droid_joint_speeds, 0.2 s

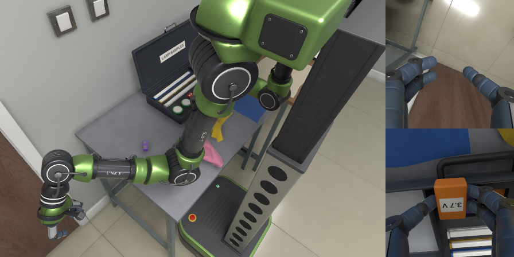R joints 7 -10 110 -39 -94 -100, 399 -325 865, 1 1 -100, 2 100 1, 35, tips 0 -24 144, 12 28 146, -12 27 147. L joints 53 6 109 -33 -91 -131, 303 610 959, -1 -1 -100, -34 94 0, 37, tips 0 28 146, 12 -26 147, -12 -26 147. Torso joints 698. Base. Camera -123 614 1761, 36 -52 -77, -78 -62 5

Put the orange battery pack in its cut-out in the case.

[0.10, -0.05, -0.02, 0.02, 0.11, -0.04, 0.85, 0.000, 0.000, 0.000, 0.000, 0.000, 0.000, 0.000, 0.000, 0.000, 0.00, 0.00, 0.01, 0.00, -0.01, 0.00, 0.71, 0.000, 0.000, 0.000, 0.000, 0.000, 0.000, 0.000, 0.000, 0.000, -0.001, 0.000, 0.000, 0.00]
